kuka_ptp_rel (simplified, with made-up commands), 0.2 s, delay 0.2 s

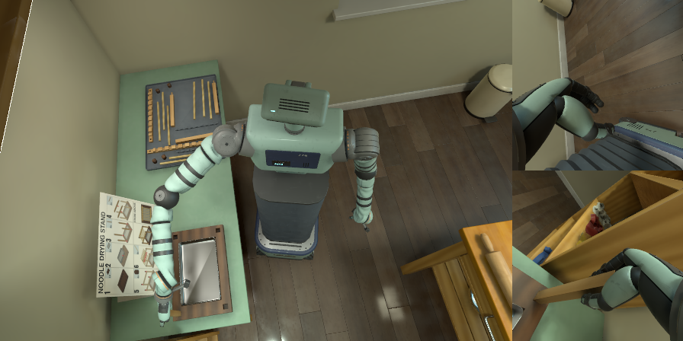R joints 50 57 -53 63 62 -46 32, 624 -433 973, 11 -21 -97, 99 6 10, 20, tips 12 18 105, 18 48 107, 3 54 105. L joints -12 16 -10 45 38 -68 148, 40 354 555, 5 -40 -92, 79 -55 28, 30, tips 13 -18 104, 17 -61 105, 3 -60 105. Torso joints 370. Base. Camera 590 -9 2300, -40 -10 -91, -10 99 -6

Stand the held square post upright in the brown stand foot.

R: PTP_REL {A1 0.70, A2 1.47, A3 0.53, A4 2.00, A5 1.42, A6 -2.19, A7 0.55}
R: GRIP(48.6)
R: SET_thumb({thumb_x 0.1, thumb_y -9.0, thumb_z 0.0})
R: SET_index({index_x -1.1, index_y 15.0, index_z -1.5})
R: SET_middle({middle_x 0.0, middle_y 9.6, middle_z 0.0})
L: GRIP(29.7)
